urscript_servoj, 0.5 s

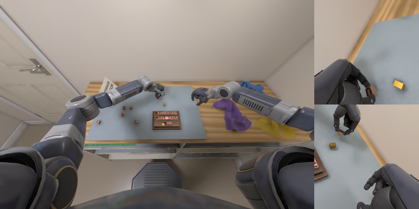R joints 65 83 -107 93 81 -36 2, 523 -255 109, 0 0 -100, 87 50 0, 16, tips 15 25 124, 15 69 125, 6 43 74, -10 40 66, -22 39 60. L joints 14 66 -87 61 59 -44 13, 610 -18 60, 0 0 -100, -79 62 0, 6, tips 15 -31 124, 15 -61 125, 7 -44 71, -10 -40 63, -22 -40 56. Torso joints 663. Base. Head 0 54. Camera 107 -2 664, 58 0 -82, 0 -100 0
servoj([1.1258, 1.4464, -1.8730, 1.6218, 1.4055, -0.6302, 0.0294]) # right
rq_move(213) # right
set_thumb([0.015, 0.025, 0.124]) # right
set_index([0.015, 0.069, 0.125]) # right
set_middle([0.006, 0.043, 0.074]) # right
set_ring([-0.010, 0.040, 0.066]) # right
set_little([-0.022, 0.039, 0.060]) # right
servoj([0.2490, 1.1466, -1.5159, 1.0589, 1.0269, -0.7760, 0.2315]) # left
rq_move(238) # left
set_thumb([0.015, -0.031, 0.124]) # left
set_index([0.015, -0.061, 0.125]) # left
set_middle([0.007, -0.044, 0.071]) # left
set_ring([-0.010, -0.040, 0.063]) # left
set_little([-0.022, -0.040, 0.056]) # left
set_torso([0.663])
set_base([0.000, 0.000, 0.0000])
set_head([-0.0009, 0.9508])

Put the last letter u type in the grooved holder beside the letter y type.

servoj([1.1264, 1.4476, -1.8721, 1.6227, 1.4066, -0.6310, 0.0292]) # right
set_index([0.015, 0.068, 0.125]) # right
set_middle([0.006, 0.044, 0.073]) # right
set_ring([-0.010, 0.041, 0.065]) # right
set_little([-0.021, 0.039, 0.060]) # right
servoj([0.2840, 1.1675, -1.3901, 1.0556, 1.5319, -0.9983, -0.7177]) # left
rq_move(255) # left
set_thumb([0.016, -0.043, 0.121]) # left
set_index([0.017, -0.051, 0.122]) # left
set_middle([0.007, -0.044, 0.066]) # left
set_ring([-0.010, -0.041, 0.058]) # left
set_little([-0.021, -0.041, 0.053]) # left
set_base([0.000, 0.000, 0.0001])
set_head([-0.0021, 0.9502])
